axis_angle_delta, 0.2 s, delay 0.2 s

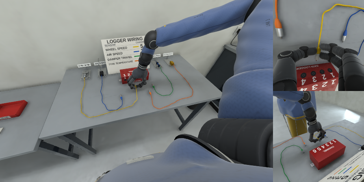R 619 -224 894, 4 27 -96, 10 96 27, 6, tips 0 -16 158, 15 12 160, -15 13 160. Camera 128 -36 1434, 62 -25 -74, -38 -93 0

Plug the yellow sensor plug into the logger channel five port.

position: 1.6 -5.9 0.0; rotation: 0.98 -0.17 0.11 14.4; gripper: 0.0; thumb: 0.0 0.8 -0.4; index: 0.0 -0.6 -0.3; middle: 0.0 -0.6 -0.3
